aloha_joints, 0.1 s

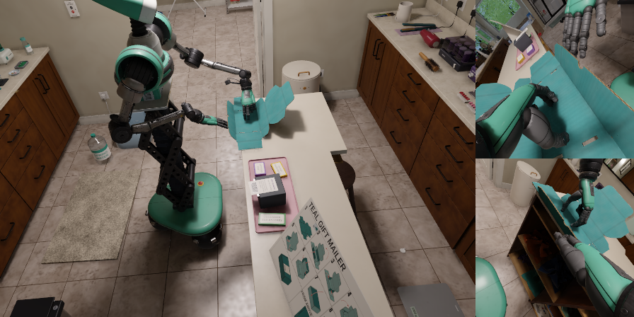R joints -37 12 -18 131 5 -57 -10, 244 -89 897, -2 -1 -100, 87 50 -2, 30, tips 56 104 74, 26 143 97, 4 153 102, -17 143 100, -40 121 87. L joints 33 23 -46 75 71 -67 -65, 446 45 897, 1 -1 -100, 0 100 -1, 63, tips 16 -6 124, 24 -85 125, 7 -84 125, -10 -41 65, -21 -40 58. Torso joints 431. Base. Camera 409 -1493 2007, -2 73 -68, 100 -5 -8
[0.577, 0.393, -0.806, 1.305, 1.246, -1.176, -1.133, 0.66, 0.016, -0.006, 0.124, 0.024, -0.085, 0.125, 0.007, -0.084, 0.125, -0.010, -0.041, 0.065, -0.021, -0.040, 0.058, -0.640, 0.217, -0.316, 2.284, 0.080, -0.993, -0.170, 0.31, 0.056, 0.104, 0.074, 0.026, 0.143, 0.097, 0.004, 0.153, 0.102, -0.017, 0.143, 0.100, -0.040, 0.121, 0.087, 0.431, 0.000, 0.000, 0.000]

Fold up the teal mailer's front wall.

[0.573, 0.384, -0.811, 1.272, 1.243, -1.166, -1.156, 0.63, 0.015, -0.009, 0.124, 0.024, -0.085, 0.126, 0.007, -0.085, 0.125, -0.010, -0.041, 0.065, -0.021, -0.040, 0.058, -0.520, 0.204, -0.354, 2.300, 0.046, -1.180, -0.107, 0.31, 0.056, 0.104, 0.074, 0.026, 0.143, 0.097, 0.004, 0.153, 0.102, -0.019, 0.147, 0.096, -0.041, 0.124, 0.084, 0.431, 0.000, 0.000, 0.000]
